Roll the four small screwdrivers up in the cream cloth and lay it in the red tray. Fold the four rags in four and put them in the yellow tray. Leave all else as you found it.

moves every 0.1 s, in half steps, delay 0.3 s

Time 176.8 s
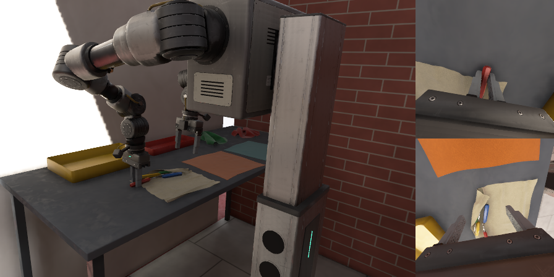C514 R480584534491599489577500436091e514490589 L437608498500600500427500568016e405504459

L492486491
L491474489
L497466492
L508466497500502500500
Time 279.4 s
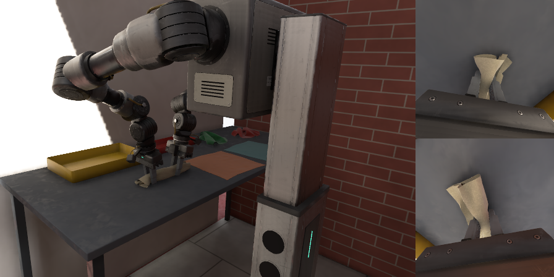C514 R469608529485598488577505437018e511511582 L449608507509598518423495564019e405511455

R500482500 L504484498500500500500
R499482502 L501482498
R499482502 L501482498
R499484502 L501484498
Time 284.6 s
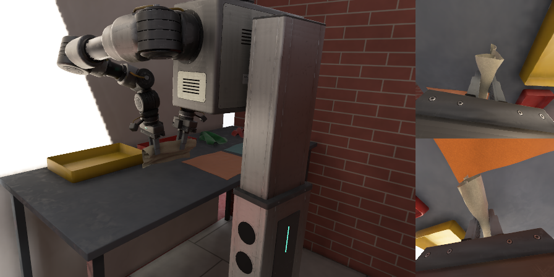C514 R472586549483598491567505426018e520495598 L449586530511598517434495575019e395496487

B509500486
B510500484
B510500483
B511500482
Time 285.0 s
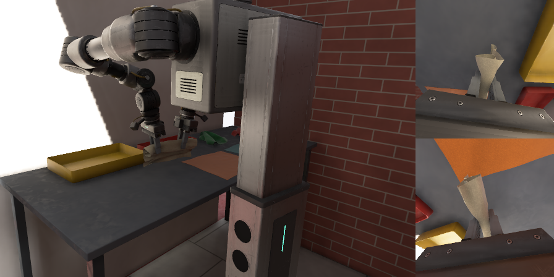C514 R473586552483598492565505424018e522495600 L450586534512598516436495577019e394496492

B511500483
B511500483
B510500484
B509500486
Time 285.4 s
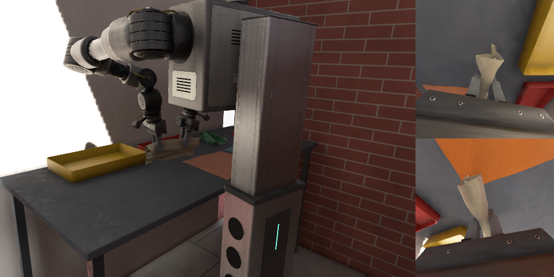C514 R474586558483598492561505421018e526495603 L451586541513598516440495579019e393496502

B508500487
B506500489
B505500492
B503500495
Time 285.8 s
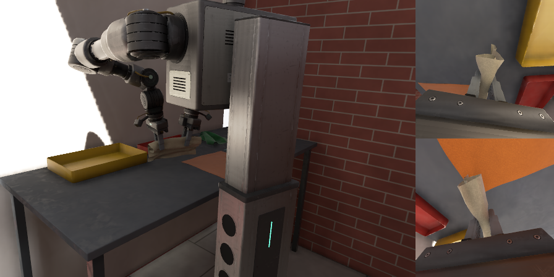C514 R476586564482598493557505418018e531495607 L452586548513598515444495582019e392496513

hold
B502500497
B504500495
B507500490
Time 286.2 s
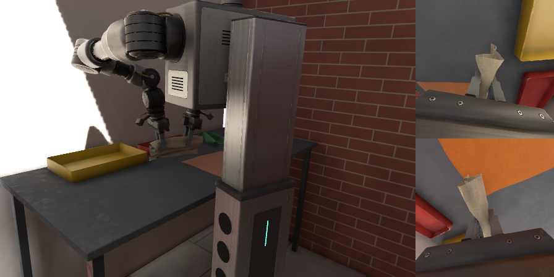C514 R477586567482598494555505417018e532495608 L452586551514598515445495584019e392496516

B508500487
B509500486
B507500488
B505500492
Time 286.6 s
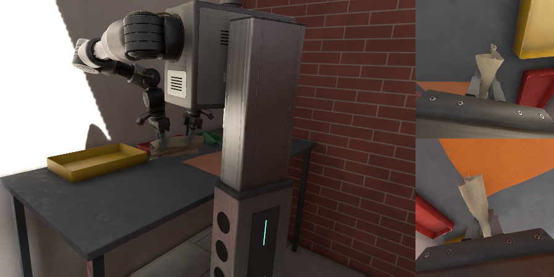C514 R478586568482598494554505416018e533495609 L453586553514598515447495584019e392496520

hold
hold
hold
hold
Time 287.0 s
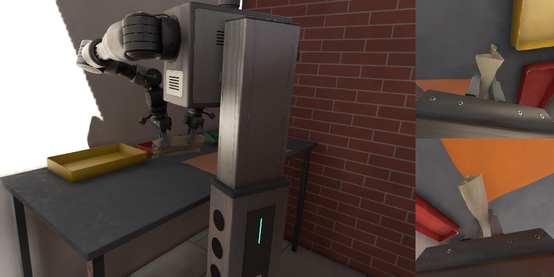C514 R480586573482598494551505414018e537495611 L454586558514598514449495586019e392496527

hold
R498500511502498501500 L499500510502498501500
R495498525502496501500 L496498520502496501500
R490494542503494503500 L493494536503494503500
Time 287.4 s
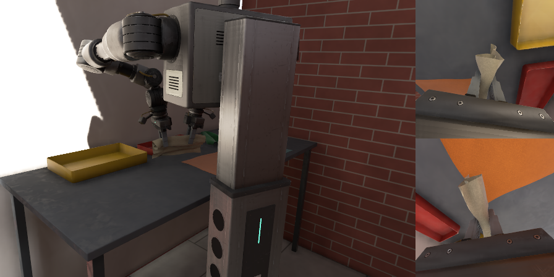C514 R480586572482598495551505414018e537495611 L454586558514598514450495586019e392496527

R487494555505492504500 L492494546505492504500
R485492561507492504500 L491492553507490504500
R485492561506492505500 L490492552507490504500
R484492558506492505500 L490492552507492504500
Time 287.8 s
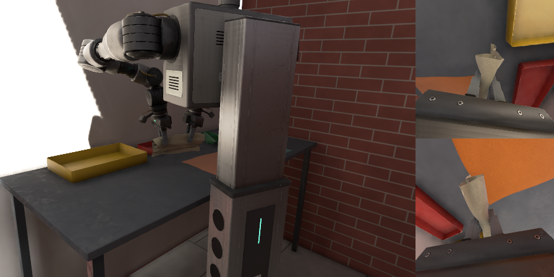C514 R478585578481598495554507416018e538494612 L453585563513598516447493584019e393495528

R483492559506492505500 L490492552506492505500
R483492559506492505500e507482504 L491492550506490505500
R483492559505492504500 L491492550506490505500
R483494559506490505500 L490494552506490505500e520484517
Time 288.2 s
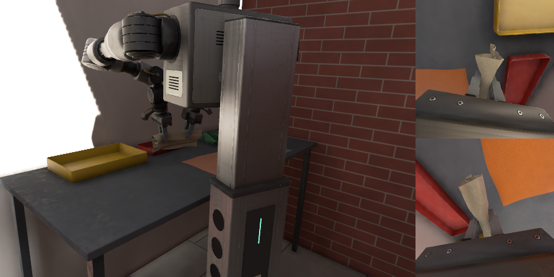C514 R475583592478598499560512421018e542491613 L451583575508597522441487580019e397493531

R482496558506492505500 L487496552505490504500
R479498558506492505500 L485500551505490504500
R477502557506490505500 L484502549506490505500
R474502557506490505500 L484504549506490505500
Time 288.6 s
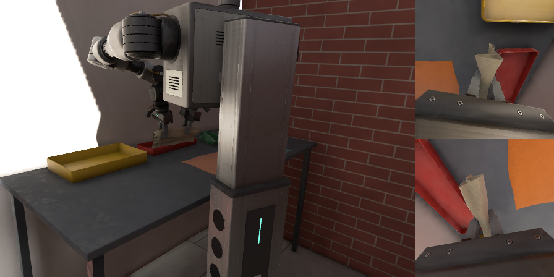C514 R472582602475597500564517425018e543489614 L449582584504597525437483575019e400492533

R474502557505492507500 L484504549506490505500
R476502556505492507500 L484504547506490505500
R476504556505490507500 L484504547506490505500
R474504557506490505500 L482504548505490507500
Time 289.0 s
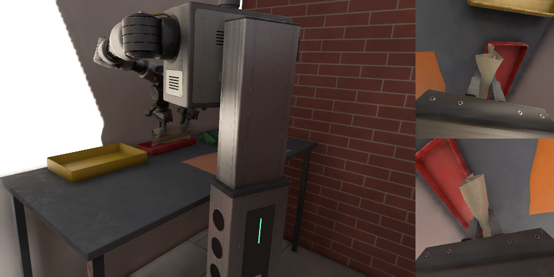C514 R468582614472596502569521431018e542488613 L446582594499596529432479570019e404492537

R476504556506492505500 L482504548503490505500
R476504556505492507500 L484504547503490505500
R476504553505492507500 L485504545506490505500
R482502540505494504500 L488502535505492504500
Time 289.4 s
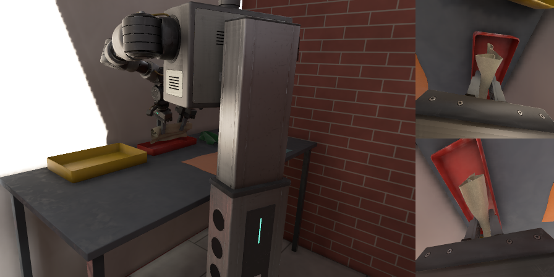C514 R463582626469595503573526436018e540489613 L443582604493595532428474564019e410493539

R488500524503496503500 L492502522503494503500
R494500510 L498502509
L500502503
hold
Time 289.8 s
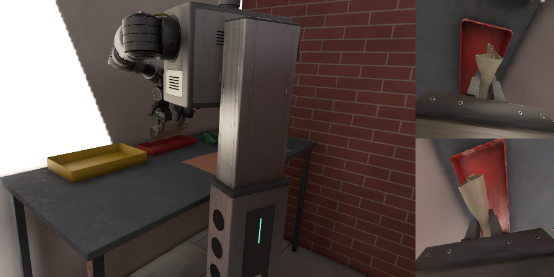C514 R459583635465594504575530442018e535491611 L440583613489594533425470559019e416494542

hold
hold
hold
hold
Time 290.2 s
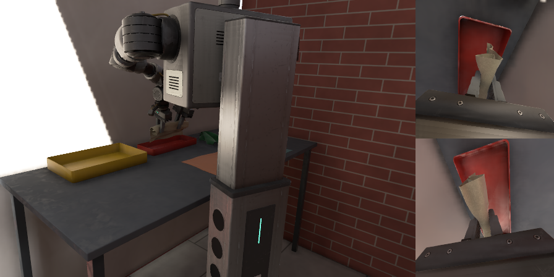C514 R458583636465594504575531442018e534491611 L440583613488593534425469558019e417494543

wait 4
R501506498e496494502 L503506497
R503512497e500496500 L504512495
R507518495e500506503 L507520495
R507524495e504514501 L508524494
R508526494e503518503 L509528492
